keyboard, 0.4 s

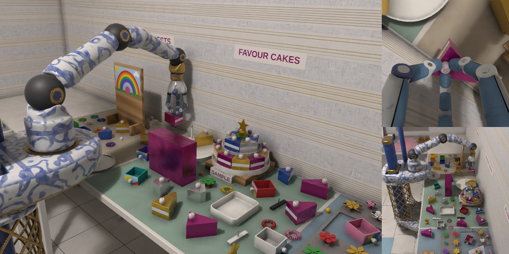R -54 487 1457, 1 100 0, -84 0 55, 12, tips 0 -14 145, 12 7 145, -12 7 145. Base. Camera 1391, 1 36 93, 100 -2 0

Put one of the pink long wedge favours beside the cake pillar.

> d48 r38 s78 q14 x12
